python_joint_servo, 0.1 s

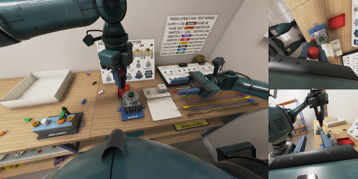R joints 90 92 -106 119 -1 63 -105, 326 -215 240, 0 100 0, 100 0 0, 48. L joints 110 14 -86 97 111 -96 -42, 380 -9 257, -1 0 -100, 81 -59 0, 29. Torso joints 382. Base. Head -10 45. Camera 110 -14 472, 70 -12 -71, -17 -99 0
right.servo_j([1.579, 1.608, -1.842, 2.073, -0.011, 1.104, -1.833])
right.gripper.move(0.048)
left.servo_j([1.924, 0.252, -1.495, 1.698, 1.940, -1.680, -0.724])
left.gripper.move(0.029)
torso.move(0.382)
base.move(0.000, 0.000, 0.000)
head.move(-0.166, 0.785)

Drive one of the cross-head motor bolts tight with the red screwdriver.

left.servo_j([1.978, 0.253, -1.554, 1.701, 1.982, -1.628, -0.251])
left.gripper.move(0.000)
head.move(-0.165, 0.785)
